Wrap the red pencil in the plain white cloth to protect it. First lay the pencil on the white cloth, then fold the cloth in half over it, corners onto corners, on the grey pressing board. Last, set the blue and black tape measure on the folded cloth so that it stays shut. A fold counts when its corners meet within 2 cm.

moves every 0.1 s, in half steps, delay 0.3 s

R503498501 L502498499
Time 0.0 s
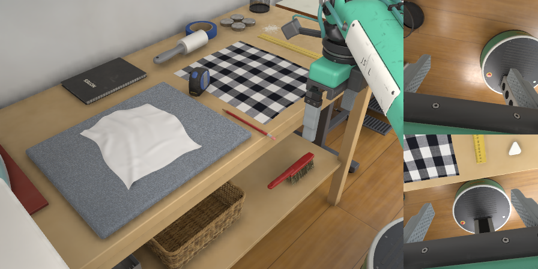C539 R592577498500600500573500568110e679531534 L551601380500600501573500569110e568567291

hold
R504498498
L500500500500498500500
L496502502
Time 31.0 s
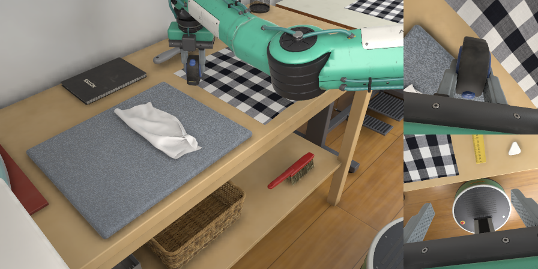C539 R592577498500600500573500568110e679531534 L489623468500600509599501490032e538574383

L453492409500444500500e493492448
L453490409500446500500e496494453
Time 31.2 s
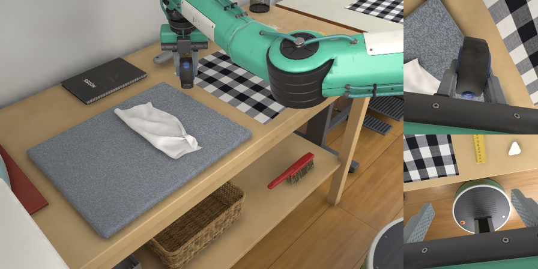C539 R592577498500600500573500568110e679531534 L483623458499600509600500510032e537574376

L454496411500446500500e498498459
L457504417500450500500e501500464
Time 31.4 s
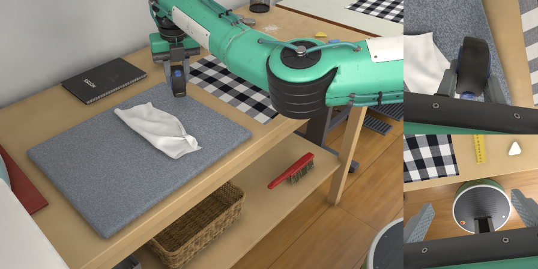C539 R592578498500600500573500568110e679531534 L477622448497600509595500530032e536573369

L470524441500466500500
L486540469498482501500
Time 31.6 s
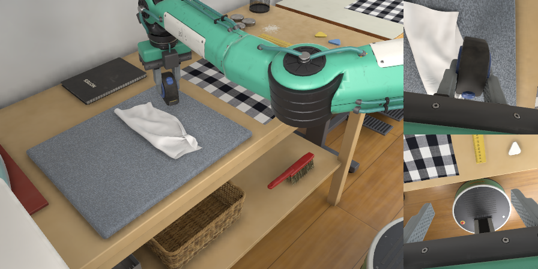C539 R592577498500600500573500568110e679531534 L472622439496600508588500548032e536573364

L498538492
L502524499
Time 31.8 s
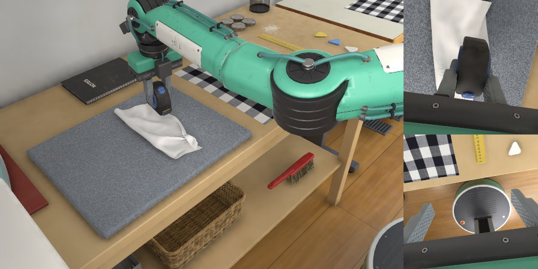C539 R592577498500600500573500568110e679531534 L468625432495600507580499560032e537573360

L504510500501500502500
hold
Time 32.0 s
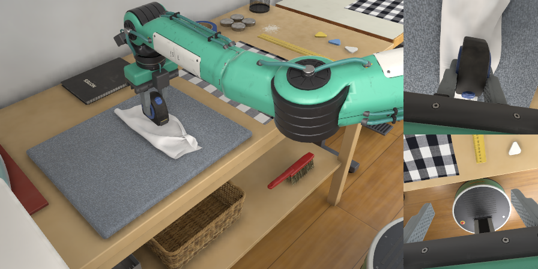C539 R592578498500600500573500568110e679531534 L467630430495600506578500563032e537575360

hold
hold
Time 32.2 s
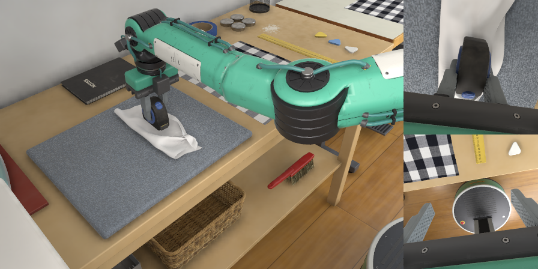C539 R592578498500600500573500568110e679531534 L467632431494600506578500563032e537576360

hold
L503500501
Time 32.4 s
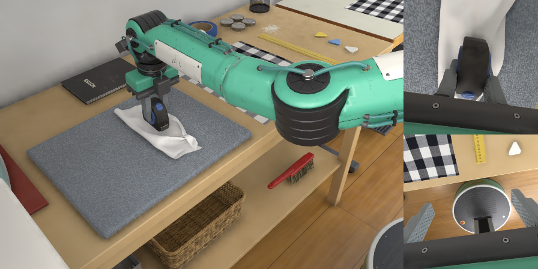C539 R592577498500600500573500568110e679531534 L467632430494600507578500563032e537576360

L503504501
L504506500
L504506500
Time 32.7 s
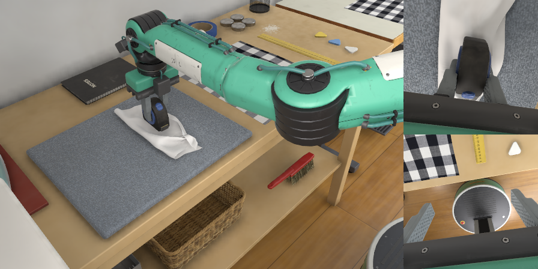C539 R592578498500600500573500568110e679531534 L467632431494600507578500563032e537576360

L504508498
L504508498
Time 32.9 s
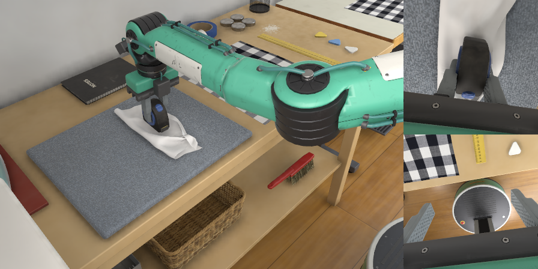C539 R592578498500600500573500568110e679531534 L467633431494600507578500563032e537577360

L504494500
hold
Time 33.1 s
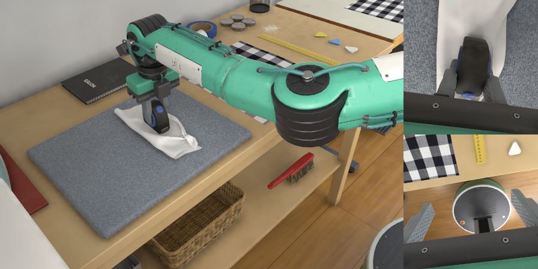C539 R592577498500600500573500568110e679531534 L467634431494600507578500563032e537577360

L502496499
hold
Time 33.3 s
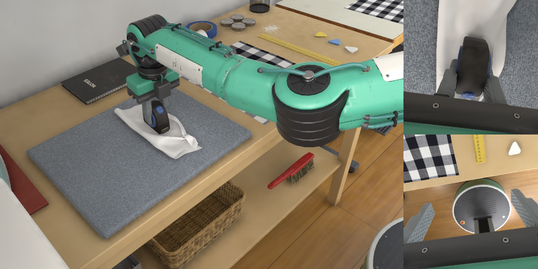C539 R592577498500600500573500568110e679531534 L468634431494600507578500563032e537577360

hold
hold
